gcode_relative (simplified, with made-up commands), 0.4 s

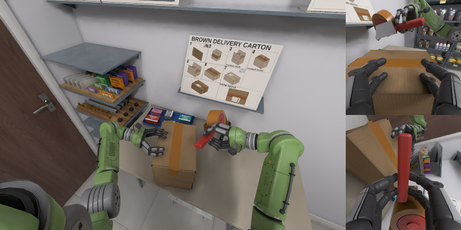R 516 -66 310, 36 83 -43, 32 32 89, 15, tips 19 -15 146, 18 16 146, -18 14 145, -18 -18 146. L 495 136 234, 6 -98 -21, -100 -6 0, 74, tips 19 45 146, 18 -45 147, -18 -45 147, -18 47 146. Base. Camera 113 15 782, 72 14 -68, 19 -98 0

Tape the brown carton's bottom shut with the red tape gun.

T1 G91 G1 X44.9 Y-89.4 Z-58.7 A-15.8 B-5.4 C-1.4 S0.7
T1 M100 (thumb) -0.9 0.6 -0.3
T1 M100 (index) 1.0 0.1 0.0
T1 M100 (middle) 1.0 -0.4 0.6
T1 M100 (ring) 0.0 0.6 -1.1
T2 G91 G1 X0.0 Y0.0 Z0.0 A0.0 B0.0 C0.0 S74.6
T2 M100 (middle) 0.0 -1.0 0.0
T2 M100 (ring) 0.0 -1.0 0.5
